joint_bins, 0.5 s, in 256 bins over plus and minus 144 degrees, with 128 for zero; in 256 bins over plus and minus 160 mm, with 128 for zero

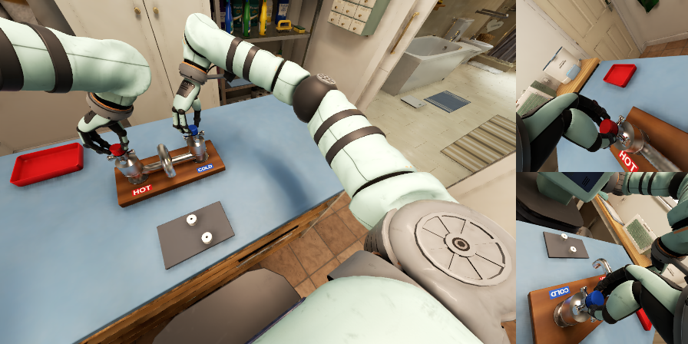R joints 92 41 -60 60 158 -113 -41, 560 -95 147, 0 1 -100, -50 87 1, 19, tips 12 23 104, 20 55 106, 5 55 106. L joints 129 27 -116 76 142 -112 173, 559 86 146, 0 1 -100, -26 -96 -1, 19, tips 12 -23 104, 20 -55 105, 5 -55 104. Torso joints 210. Base. Camera 151 -41 464, 49 -36 -79, -49 -87 8

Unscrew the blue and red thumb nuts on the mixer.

126 127 131 128 126 126 129 64 127 118 131 130 136 130 128 135 131 127 128 128 128 128 128 128 67 127 139 131 129 121 130 128 123 130 130 128 128 128
